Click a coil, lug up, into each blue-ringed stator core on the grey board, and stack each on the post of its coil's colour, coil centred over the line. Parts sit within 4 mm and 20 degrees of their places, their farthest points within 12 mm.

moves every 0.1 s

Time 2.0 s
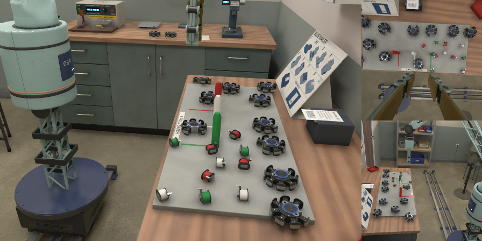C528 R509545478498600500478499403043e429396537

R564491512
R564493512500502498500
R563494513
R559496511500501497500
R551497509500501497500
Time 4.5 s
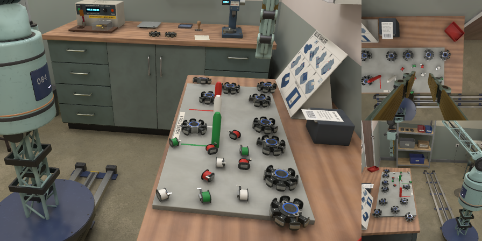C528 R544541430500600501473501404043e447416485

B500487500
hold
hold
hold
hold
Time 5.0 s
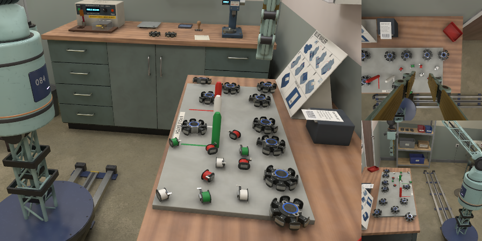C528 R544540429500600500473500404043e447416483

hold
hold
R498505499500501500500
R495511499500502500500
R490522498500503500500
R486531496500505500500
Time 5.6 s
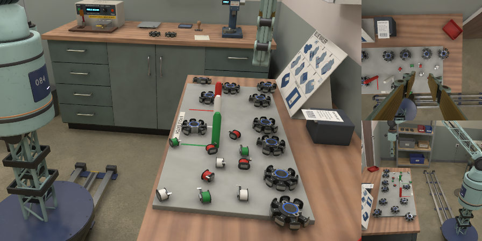C528 R541545428500600500471500404043e446416482

R482540495500507500500
R479545494500508500500
R477547494500508500500
R476548494500509500500
R477548495500509500500
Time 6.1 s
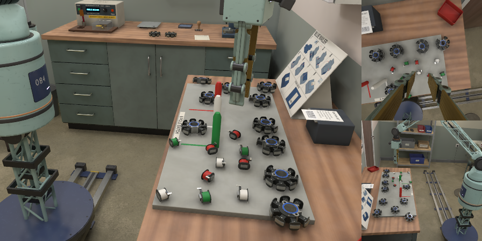C528 R530569425500600500457500410043e446420476

R477547495499508500500
R477547494499508500500
R477548494500509500500
R477548494500509500500
R478547495499508500500
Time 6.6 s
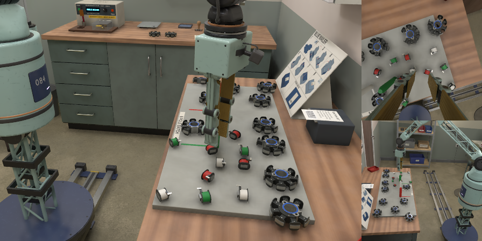C528 R518595422500600501443500418043e448428469

R480542495499507500500
R484535496499506499500
R488525497500504500500
R494514498500502500500
R497506499
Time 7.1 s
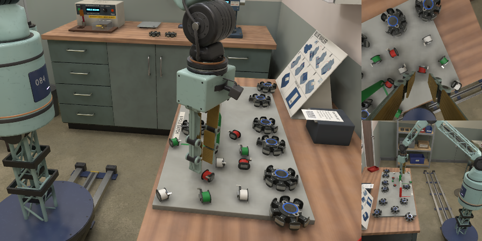C528 R511612420500600500436500424043e450435463

hold
hold
hold
R501505502500502500500
R502510503500503500500
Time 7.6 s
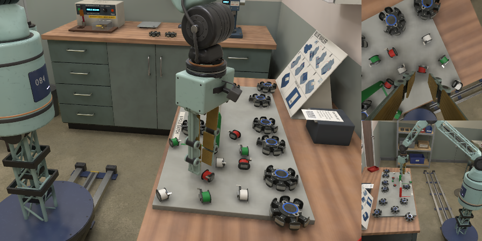C528 R510614421500600500434500425043e450436463

R502515502
R500517500
R500514500
R500509500500500500460
R500503500500500500460
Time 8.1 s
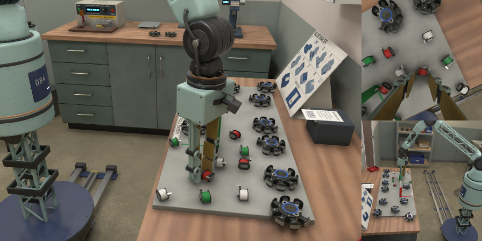C528 R511620421500600500434500425042e453441461

R500501500500500500490
R500501500500500500490
R500501500500500500490
R500501500500500500467
hold
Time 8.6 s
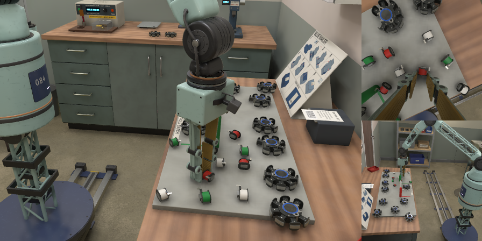C528 R511620421500600500434500425031e453441461

hold
R500500500
R500495502
R499487505
R495475514499499500500
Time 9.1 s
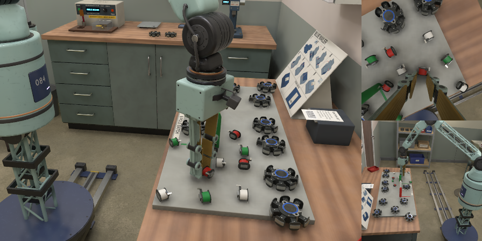C528 R510617423500600500434500425030e452439462

R492468525499497500500
R489471541499495500500
R487481553500494501500
R487492560500493502500
R487497563500493502500
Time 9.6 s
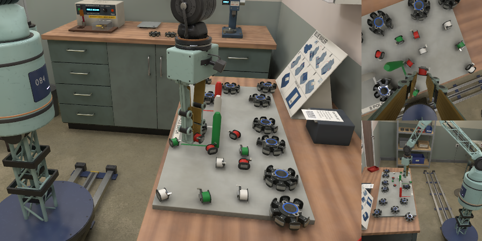C528 R504606448501600497442498419030e449422478

R489500564500493501500
R491500564500493501500
R493500564500493502500
R496500563500493502500
R498500563500493501500
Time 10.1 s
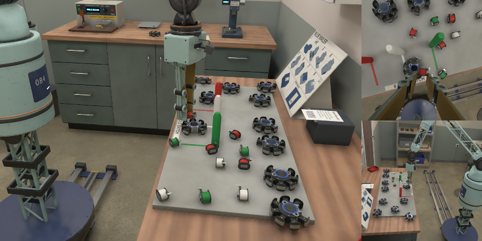C528 R501606482501600493453495412030e453414501

R500501564500493501500
R503501565500493501500
R505500564500493501500
R507500564500493501500
R509500564501493501500
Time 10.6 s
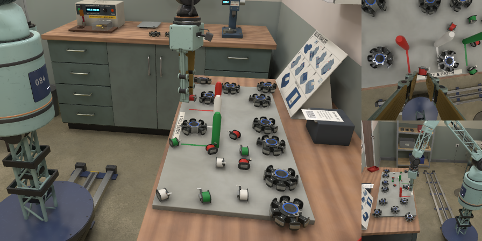C528 R503606516501600490464491407030e458412527

R511501564500493500500
R513503563500493500500
R514509556500493500500
R512515546501494500500
R509517532502496500500
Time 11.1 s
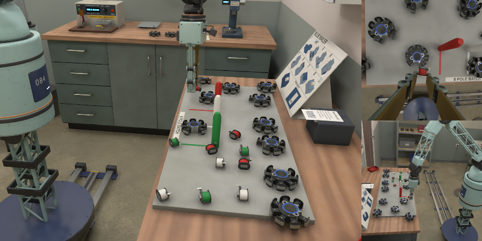C528 R510610545501599488476489404030e462417551

R506513520
R503508508
R501503502
hold
hold
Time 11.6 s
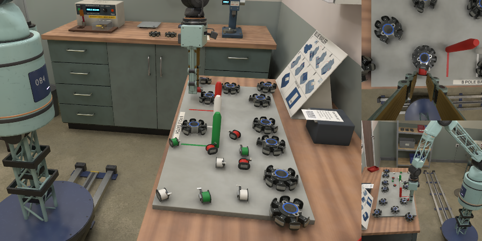C528 R511613549501599490476490403030e465420554

R502503498496500501500
R504506496492500502500
R506506497492500501500
R506504498494500500500
R503503499497500500500
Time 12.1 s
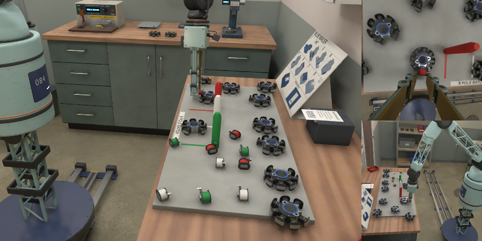C528 R513615547499598481476481405030e467423558

R502504501
R501502502
R501501503
R501500503503500499500
R501501502505500498500
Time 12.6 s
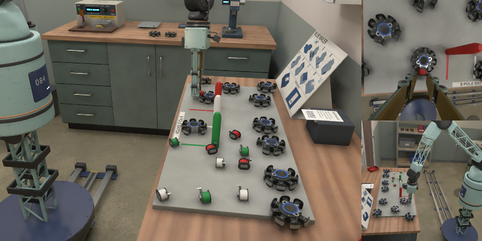C528 R513616549500598482476483404030e468425559

R500501500509500498500
R500502499511500498500
R500503497511500499500
R500504498509500500500
R500506498507500501500
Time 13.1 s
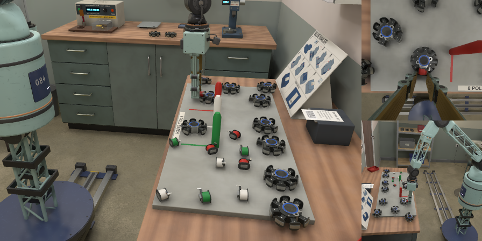C528 R513618548502600498476498403030e468423549

R500506499504500503500
R500506499502500504500
R500505500502500506500
R501503500502500505500
R501503499501500505500
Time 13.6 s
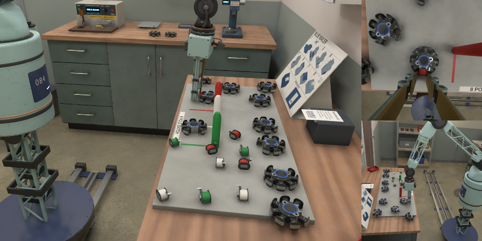C528 R513619548493600502476501403030e470427545

R501504499
R501503500500500501500
R501497500
R501491500
R500491500
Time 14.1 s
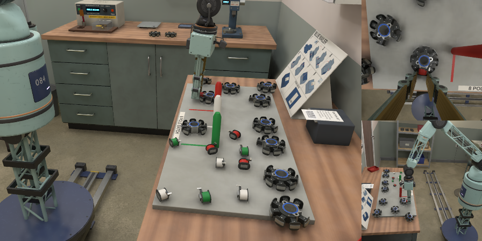C528 R514617548492600502476500403030e470427545

hold
hold
R500504500
R500508500
R500508500
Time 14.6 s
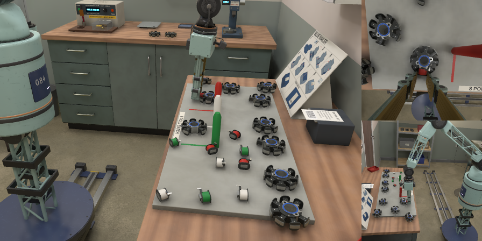C528 R514619548491600502476500403030e471427545

R500503500500500500510
R500500500500500500509
R500499500
R500494500499500495500
R500488500498500491500
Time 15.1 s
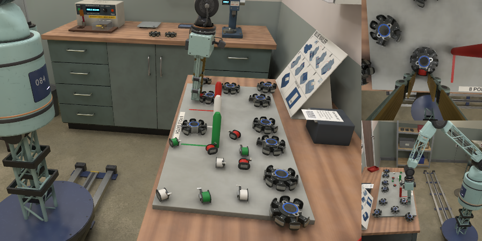C528 R514618548496600501476500403039e470426546

R498484501498500493500
R500485500499500497460
R505492499
R509497498
R512501498
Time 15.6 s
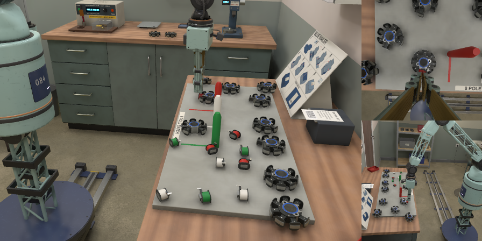C528 R516613547500600500476500403000e466421546

R512503497
R506505498
R503507499
R501508500
R502509500
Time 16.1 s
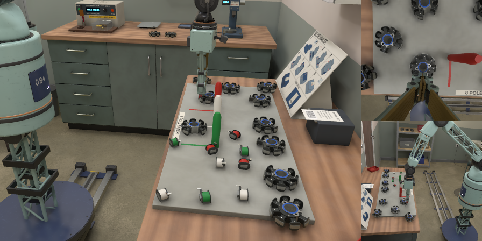C528 R519615547500600500476500403000e468423546

R502512499
R503515499
hold
hold
R501506500
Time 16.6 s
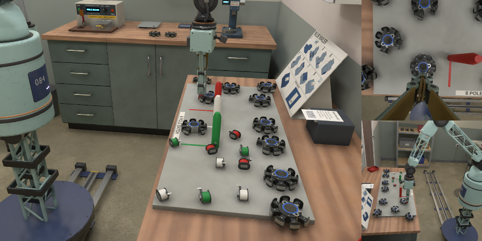C528 R519615547501600500476500403000e468424546

R500498500
R502493499
R504491498500500500540
R510494498500500500540
R515498497500500500540
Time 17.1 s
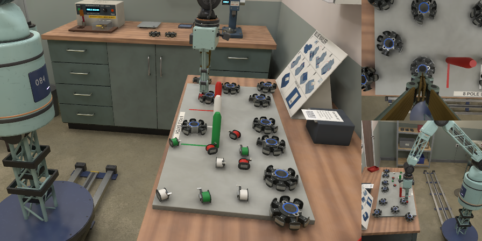C528 R522612546500600500476500403005e467422545

R517500496500500501540
R516501496500500500540
R511501497500500500540
R504499499500500499540
R501499500500500499540
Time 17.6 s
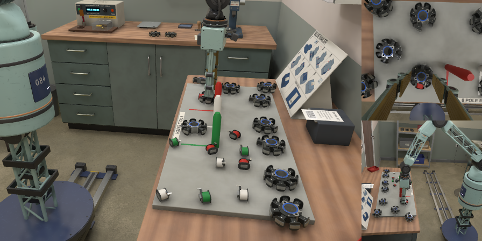C528 R527612544500600500477500403076e469425544

R499500500500500499530
hold
hold
R500504500
R499509501
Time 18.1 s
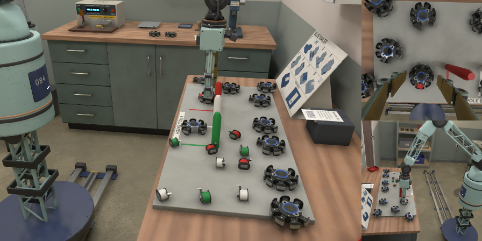C528 R527613544500600500477500403099e469425544

R499515501
R499517500
R500514500
R500508500
R500503500
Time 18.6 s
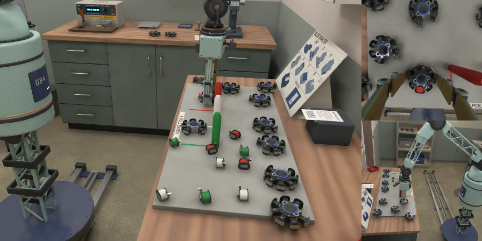C528 R527619545500600500477500403099e472430544

hold
hold
R500499500500500500460
R500500500500500500460
R500500500500500500460
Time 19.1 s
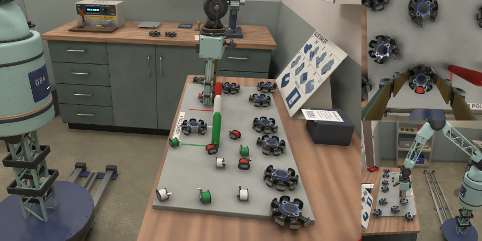C528 R527620545500600500477500403087e473430544

R500500500500500500460
R500500500500500500490
R500500500500500500490
R500499500500500500490
R500494500
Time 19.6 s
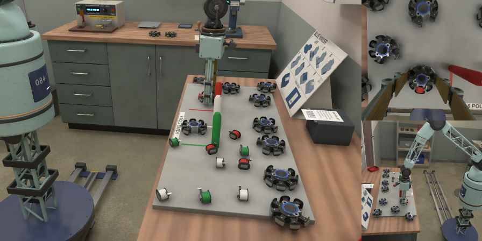C528 R527620545500600500477500403086e473430544

R500485500
R500471500
R500460500
R499453500
R500452499
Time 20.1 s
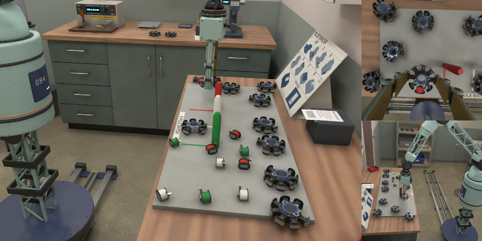C528 R527601545501600500477500403086e464418544

R501455495
R502462488500499501500
R505475474500497501500
R508487462500495501500
R510497456500494501500
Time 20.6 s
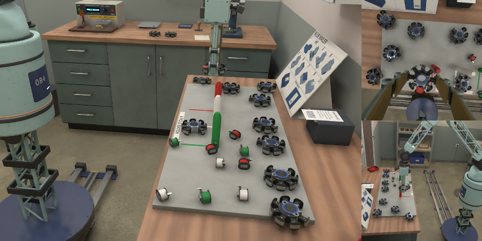C528 R529587532500600501482500402086e456409538

R508501457500495500500
R507504467499496499500
R504506479
R502505492498499500500
R500502498
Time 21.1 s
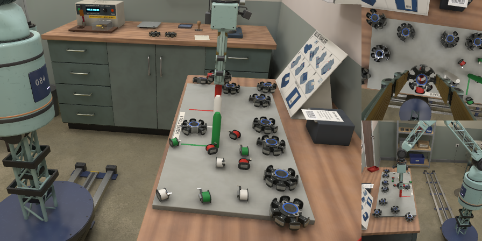C528 R532589519499600501487501401086e458412528

hold
hold
R500504501
R500510501500499500500
R501521500
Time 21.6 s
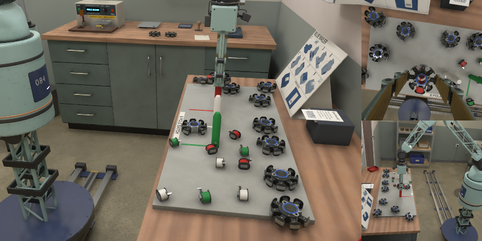C528 R531592520499600500488500401086e459414529

R501529500
R500536500500500499500
R499537500
R499537500
R500535500
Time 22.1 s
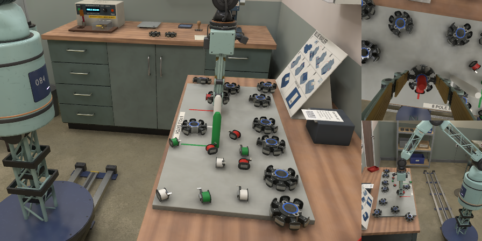C528 R532611520500600500488500401086e468425527

R500529500
R500522500
R500513500
R499507500500500500510
R500502500500500500509
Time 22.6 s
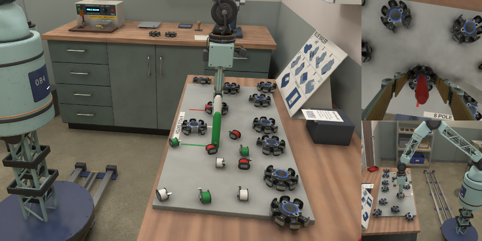C528 R531620520500600500488500401089e473433527

hold
hold
R500499500
R500494500
R500486500
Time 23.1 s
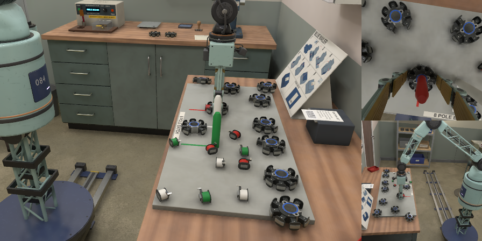C528 R532618520500600500488500401095e473432527

R500473500
R499462500500500500460
R500454500500500500460
R500452499500500501460
R502454495501502501460
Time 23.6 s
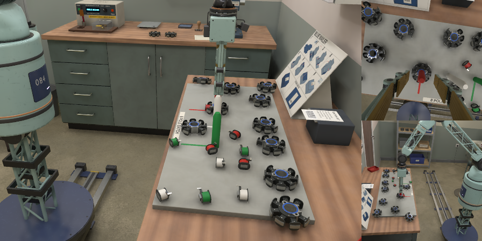C528 R532596519501600500488500401073e463418528

R504457488501505501462
R507468474500510501500
R511481462500515501500
R511493449500521501500
R510498439500525501500
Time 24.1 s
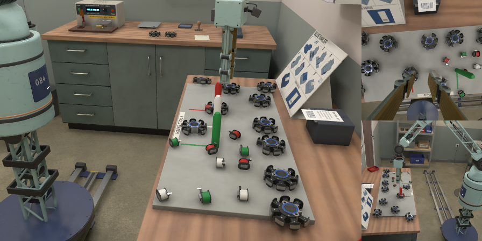C528 R536584501500600500462500408043e457413519

R506501436500526500500
R500501436500527499500
R493501437499527499500
R488501438498526500500
R482502439498526500500
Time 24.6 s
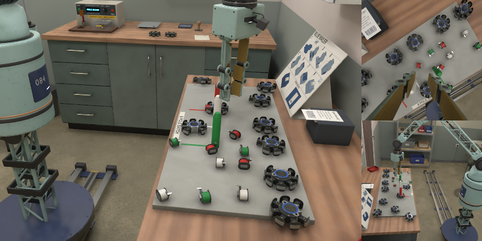C528 R533584467500600501422501437043e455417499

R478505441498526500500
R476515448499523500500
R478526459499518500500
R483537472498512500500
R489543484498507500500
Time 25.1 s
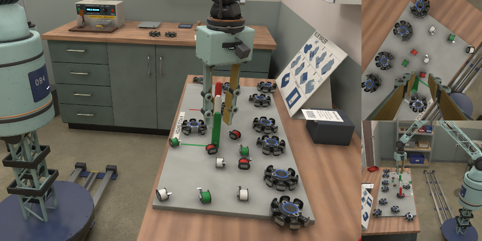C528 R522596445500600502406501467043e452423482

R495544494498503500500
R498539499
R500527501
R500516501
R500507500499500500500
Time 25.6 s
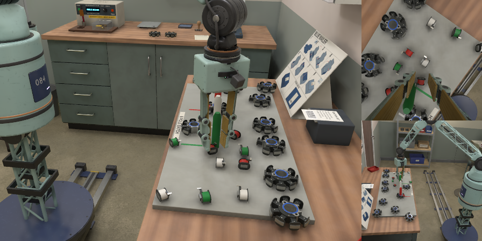C528 R522612444500600500405500468043e458433478

hold
hold
hold
hold
R499504501
R499509501500501500500
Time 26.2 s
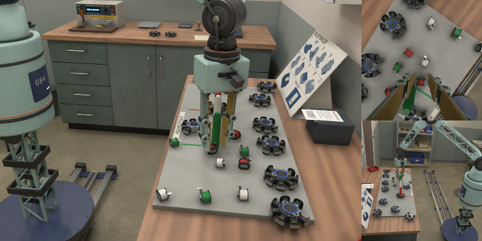C528 R522612444500600500405500468043e458434478

R500515500
R500517500
R500514500
R500508500
R500503500
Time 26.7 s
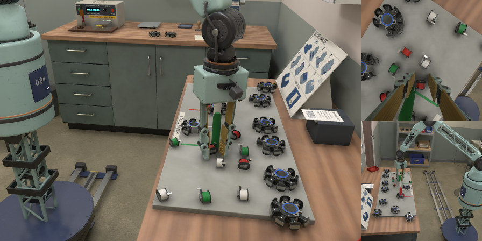C528 R522619444500600500405500469043e461439476

hold
hold
R500500500500500500460
R500500500500500500460
R500500500500500500460
R500500500500500500461
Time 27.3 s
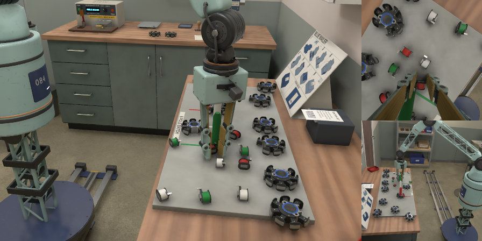C528 R522620444500600500405500469031e461439476

hold
hold
R500499500
R500494500
R500487500
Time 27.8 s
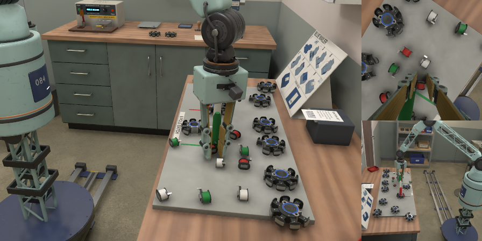C528 R522619444500600500405500469030e461438477

R500474500
R500464500
R499456500
R500454500
R500456500
